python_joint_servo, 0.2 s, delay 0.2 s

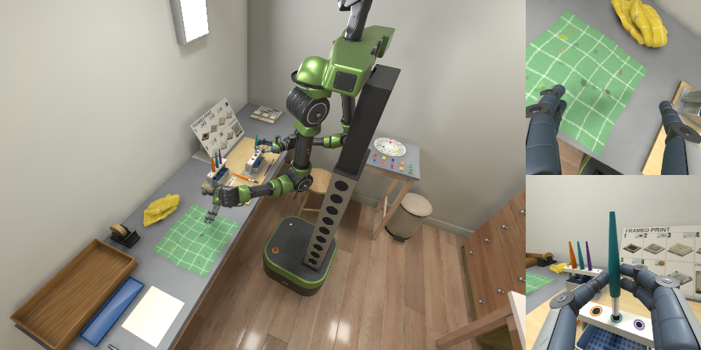R joints -7 -27 101 98 -61 -21, 427 -36 993, 89 45 1, 45 -89 6, 12, tips 0 -13 145, 12 16 146, -12 15 146. L joints 56 -10 112 55 -94 66, 399 461 951, 47 16 -87, 54 -83 13, 126, tips 0 75 145, 12 -74 147, -12 -74 147. Torso joints 735. Base. Camera -166 1011 1906, 33 -64 -69, -87 -50 4
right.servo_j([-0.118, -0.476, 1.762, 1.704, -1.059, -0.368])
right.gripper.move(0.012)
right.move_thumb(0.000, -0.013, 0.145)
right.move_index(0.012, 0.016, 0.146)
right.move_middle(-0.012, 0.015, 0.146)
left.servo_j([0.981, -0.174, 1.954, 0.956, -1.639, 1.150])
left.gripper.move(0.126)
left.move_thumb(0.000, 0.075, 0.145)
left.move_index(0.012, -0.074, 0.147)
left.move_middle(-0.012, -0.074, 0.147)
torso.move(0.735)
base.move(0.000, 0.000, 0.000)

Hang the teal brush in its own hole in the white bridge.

right.servo_j([-0.115, -0.422, 1.580, 1.769, -1.083, -0.509])
right.gripper.move(0.000)
right.move_thumb(0.000, -0.003, 0.141)
right.move_index(0.012, 0.008, 0.143)
right.move_middle(-0.012, 0.005, 0.142)
